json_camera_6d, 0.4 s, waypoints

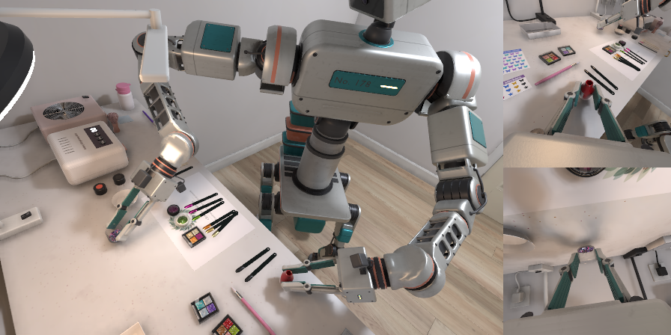R -342 156 659, -58 81 -7, 75 50 -43, 39. L 93 265 614, -91 21 36, 15 -65 75, 28. Camera 633, 11 -74 -66
{"right": {"position": [-0.342, 0.156, 0.659], "rotation": [0.315, 0.307, 0.898, 0.749, 0.501, -0.434], "gripper": 0.039}, "left": {"position": [0.093, 0.265, 0.614], "rotation": [-0.395, -0.731, -0.557, 0.148, -0.649, 0.746], "gripper": 0.028}}

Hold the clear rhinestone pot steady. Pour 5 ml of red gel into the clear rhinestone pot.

{"right": {"position": [-0.260, 0.155, 0.637], "rotation": [0.218, 0.252, 0.943, 0.862, 0.404, -0.307], "gripper": 0.033}, "left": {"position": [0.132, 0.241, 0.578], "rotation": [-0.394, -0.740, -0.546, 0.174, -0.643, 0.746], "gripper": 0.022}}
